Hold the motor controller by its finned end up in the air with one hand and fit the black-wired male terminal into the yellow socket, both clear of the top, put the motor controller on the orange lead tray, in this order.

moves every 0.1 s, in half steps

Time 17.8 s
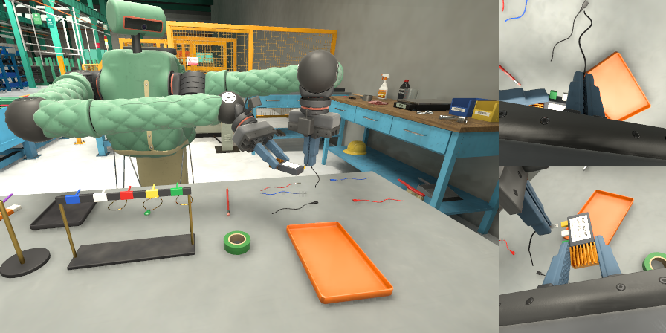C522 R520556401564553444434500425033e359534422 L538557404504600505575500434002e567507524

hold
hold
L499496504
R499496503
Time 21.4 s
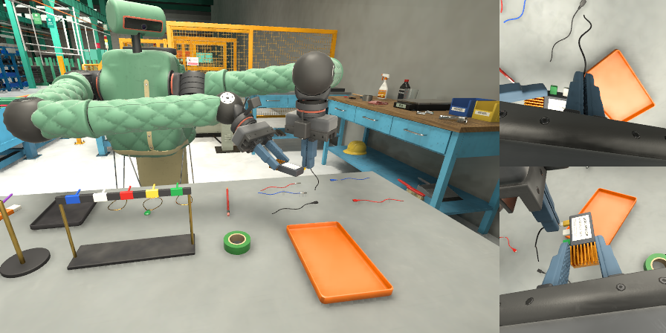C522 R520557401565554446436500423034e358534421 L536558402507599508570501429002e566505520

L490492495497510503500e496498487
L485494498496480501500e496498487
L483494499496464501500e496500487
R509494516 L485492498497466503500e496498487
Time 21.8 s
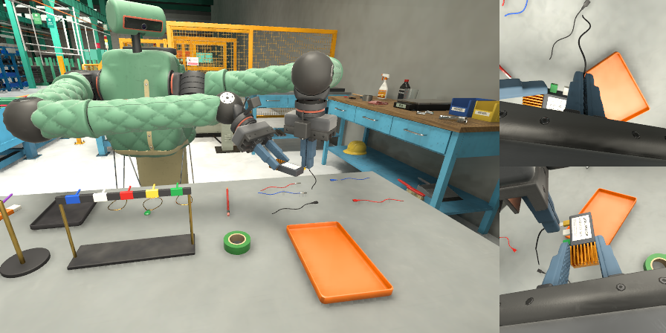C522 R520557401565554446436500423034e358534421 L536558402507599509579500439002e566505520

L488492495497492503500e496498487
L492492494497522503500e496498489
L493494492497538503500e496500489
L493494492497536503500
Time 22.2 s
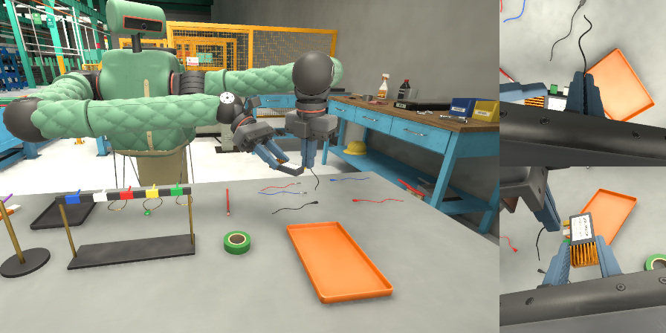C522 R520557401565554447437501423034e358534421 L536558402507599508570500429002e566504520

L490494495497508503500
L487494500497480503500
L486494502497464503500
L485492500496466501500
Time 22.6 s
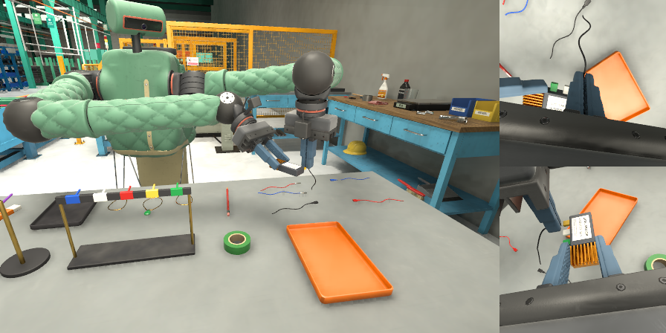C522 R520557401566554447437501422034e358534421 L535558402506599508580500440002e566505520

L489494497496492501500
L492494494497520503500
L492494494497522503500
hold
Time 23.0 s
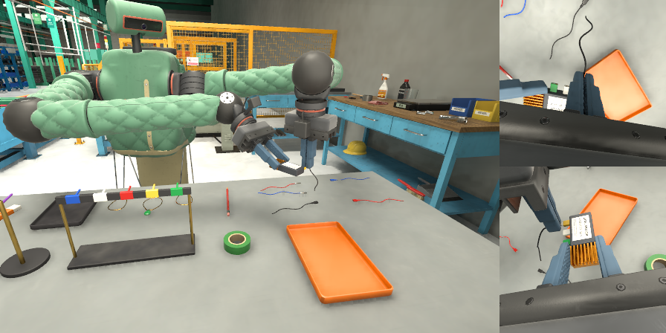C522 R520556401566553447437501423034e358534421 L536558402507599507575500434002e566505520

hold
hold
hold
hold
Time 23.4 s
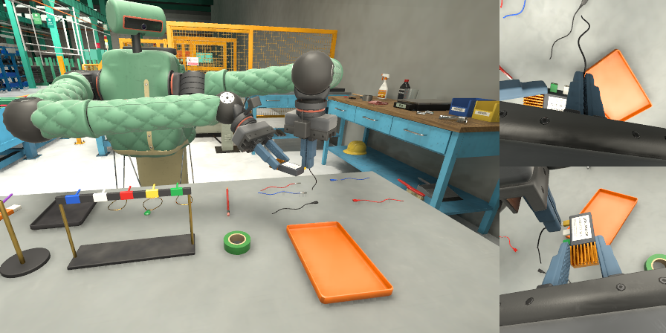C522 R520556401566553447437501423034e358534421 L536558402507599507575500434002e566505520

L487494498499488503500e493488485
R509496516501488497500 L487494498499480503500e493488483
L488492495497498503500
L489494493497520503500
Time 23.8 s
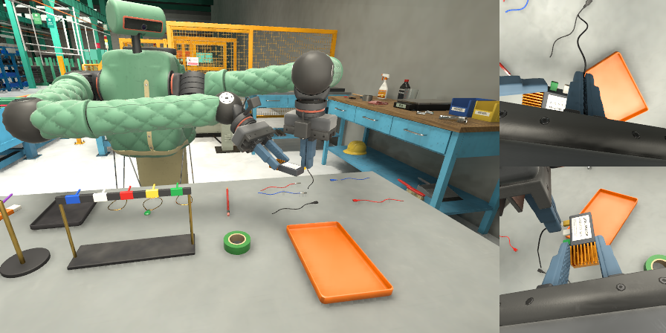C522 R520556401566553447437501422034e357534421 L535558402507599508578500437002e566504520

R510496518501490497500 L491494492497534503500
L491494492497532503500
R510496518 L490494495497508503500
L487494498497486503500
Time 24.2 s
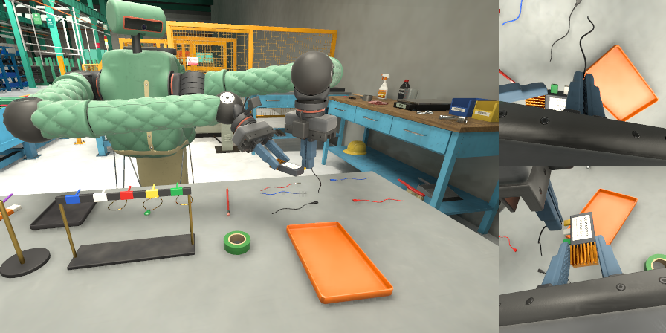C522 R520557401566553447437500423035e358534421 L536558401507599507570500428002e566505519

L487494498497484503500
R509496516501490497500
R506494513501496497500 L489492499499496503500
R503494510499500498500 L493492504500496500500
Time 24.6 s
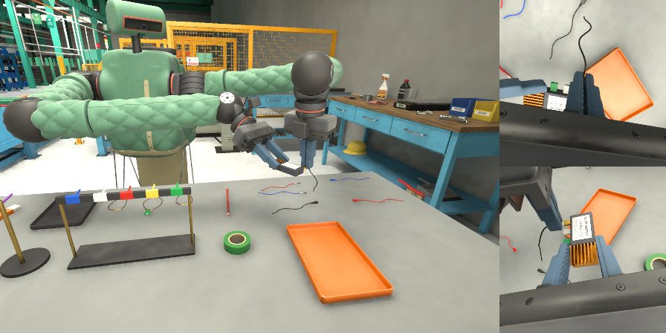C522 R520556402565554446436500423035e358534421 L535558401507599508574500433002e565505519

R501496504499502498500 L495494506
R498496501499504498500 L497494505500498500500
R497496499500506500500 L497494505
R497496497498506501500 L499494504
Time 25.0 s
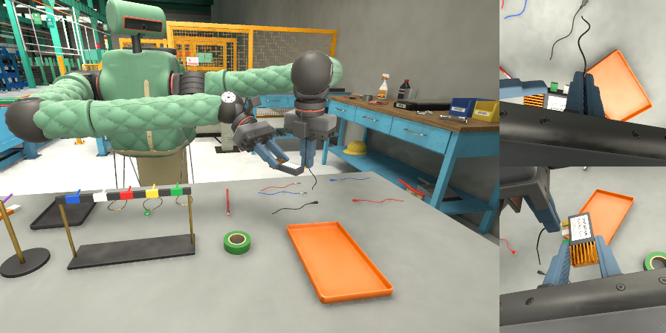C522 R520556402564553444434500425033e359535422 L536558402508599508575500434002e566505520

hold
L497496505502500499500
hold
hold
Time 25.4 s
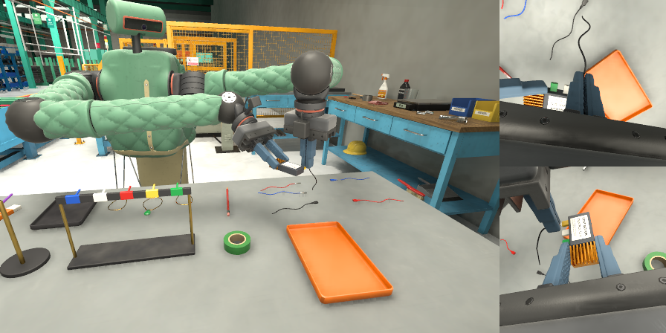C522 R520556402563553444434500425033e359534422 L535558402508599508575500434002e566505519

hold
R497496499500502500500
R497496499500500500500 L497494503500500500520
R497496499
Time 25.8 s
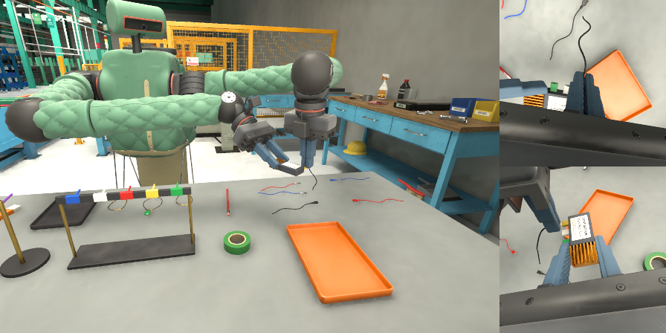C522 R520556401564553444434500425033e359534422 L535558402508599508575500434010e566505519

hold
hold
R499496503 L499494503
L499486504
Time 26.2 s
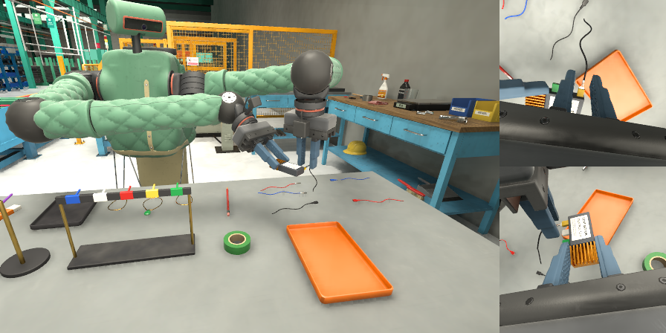C522 R520556401563553444434500425033e359534422 L535557402508599509575500434022e566505519

R500498500 L502474506
R510510486499494498500 L509454510
R524524468500486500500 L521438512500500500519e499486503
R536540447500480500500 L538432515
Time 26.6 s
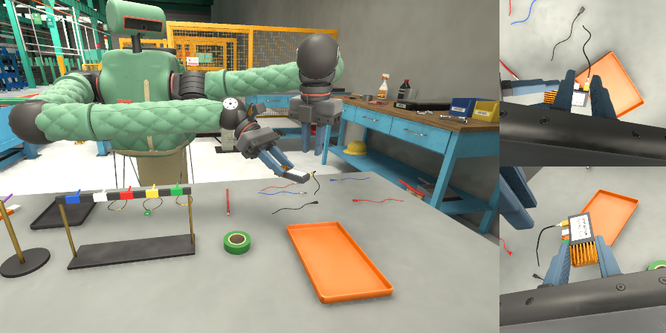C522 R524560396567553448439500421033e360536422 L539547404507599508575500434022e566504521

R545550436499476498500e540522515 L553434517500500500539
R550560432501474497500 L551448516
R547564435501472497500 L539458511
R533576452499474498500 L519476507
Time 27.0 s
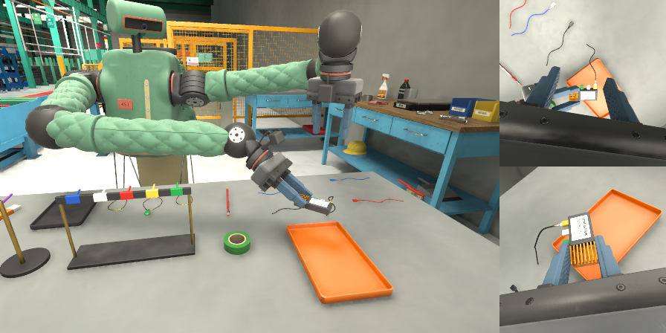C522 R534574382575554462455501411033e366540425 L549538406507599508575500434061e567503525

R521584466499476498500
R511574482
R505556490500494500500
R501538497
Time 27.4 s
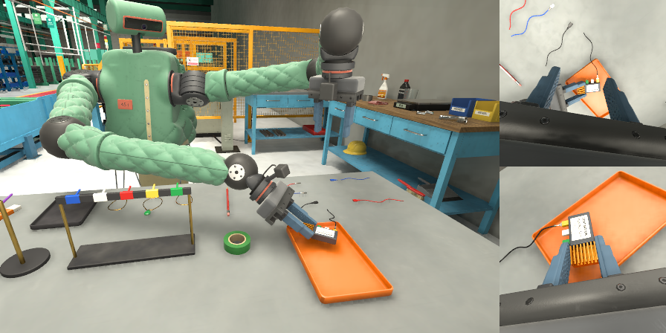C522 R537589378579553469463501407033e371547428 L549538406507599508575500434061e567503525

R500524500
R499516503
R499510503
R499504503
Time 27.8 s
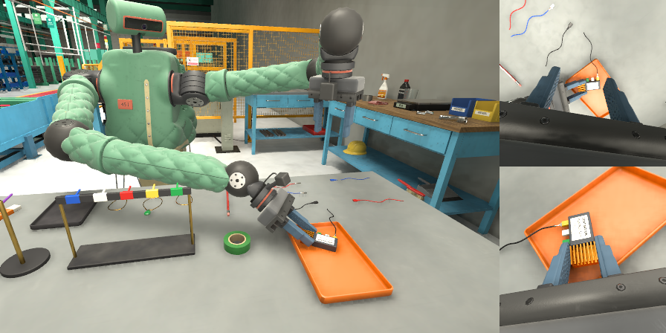C522 R538593377579553469463501407033e372550429 L549538406507599508575500434061e567503525

L499496503
hold
hold
R497498503500500500513
hold
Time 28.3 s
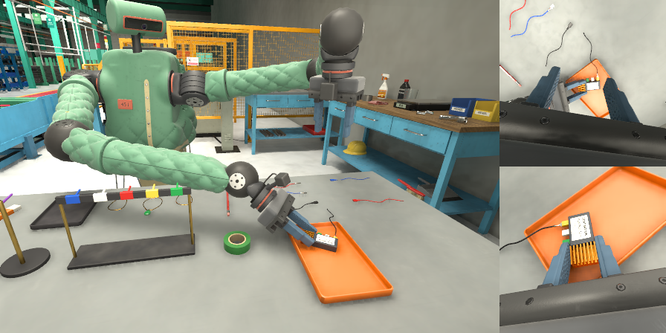C522 R538593377579553469463501407033e372550429 L549538406507599508575500434061e567503525

hold
hold
R495492506
R494484506
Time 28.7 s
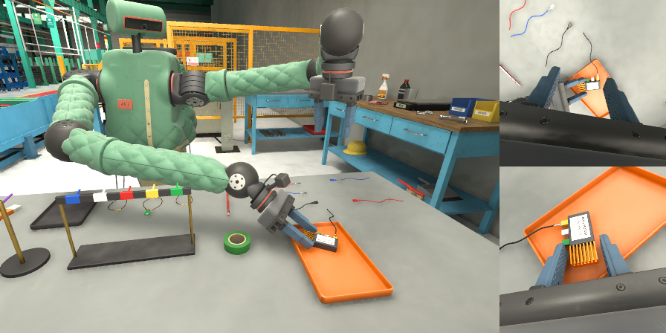C522 R538593377579553469463501407046e372550429 L549538406507599508575500434061e567503525

R492472507
R484450509e503478495
R476432511500500500534e490464488
R467416514e478460484
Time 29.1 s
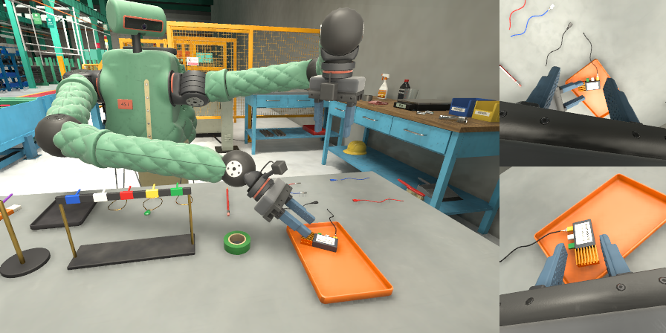C522 R535584378579553469463501407047e368544426 L549538406507599508575500434061e567503525

R464414518
R467422516
R477444513
R486468509
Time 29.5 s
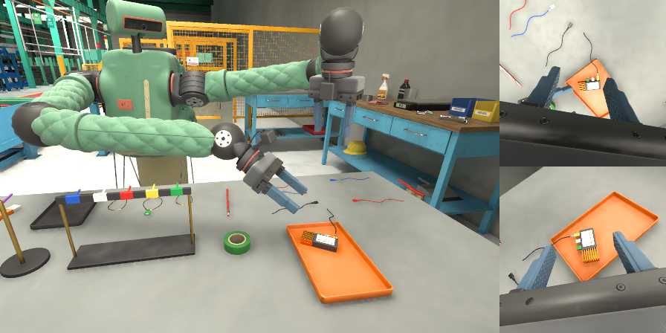C522 R529569381579553469463501407080e360537422 L549538406507599508575500434061e567503525

R495488506
R499496503
hold
hold
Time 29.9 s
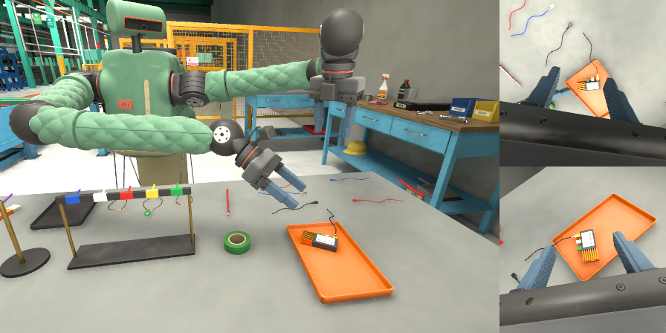C522 R528568381579553469463501407080e360536422 L549538406507599508575500434061e567503525

hold
hold
hold
hold
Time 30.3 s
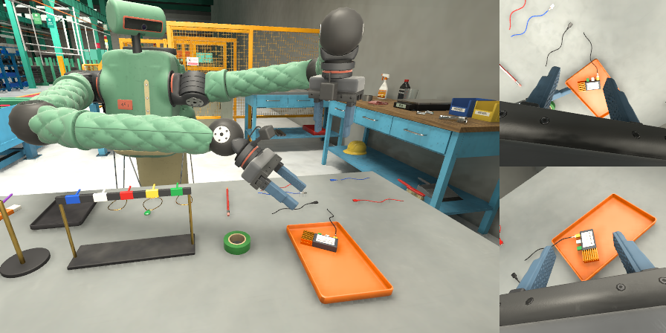C522 R528568381579553469463501407080e360536422 L549538406507599508575500434061e567503525

hold
hold
hold
hold
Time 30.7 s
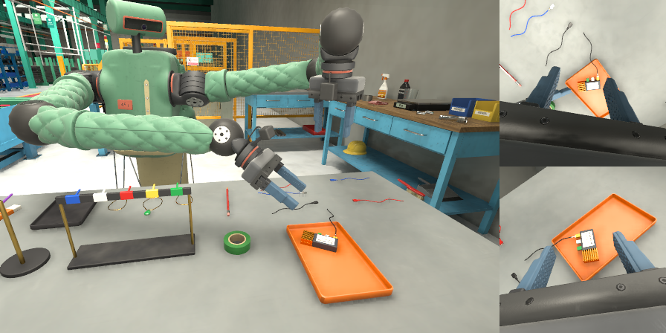C522 R528568381579553469463501407080e360536422 L549538406507599508575500434061e567503525

done
